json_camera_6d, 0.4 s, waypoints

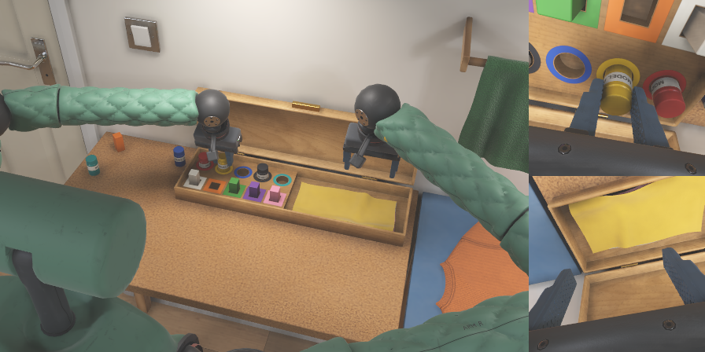R 235 -19 1335, 8 56 83, -96 -19 22, 90. L -109 -44 1580, 7 56 83, -96 -19 21, 29. Base. Camera 1882, 0 -74 -67
{"right": {"position": [0.235, -0.019, 1.335], "rotation": [-0.277, 0.810, -0.517, -0.958, -0.189, 0.217], "gripper": 0.090}, "left": {"position": [-0.109, -0.044, 1.580], "rotation": [-0.272, 0.811, -0.519, -0.959, -0.186, 0.211], "gripper": 0.029}, "base": [0.000, 0.000, 0.000]}

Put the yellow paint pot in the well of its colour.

{"right": {"position": [0.235, -0.019, 1.335], "rotation": [-0.277, 0.810, -0.517, -0.958, -0.189, 0.217], "gripper": 0.090}, "left": {"position": [-0.109, -0.038, 1.585], "rotation": [-0.271, 0.811, -0.519, -0.960, -0.186, 0.212], "gripper": 0.025}, "base": [0.000, 0.000, 0.001]}
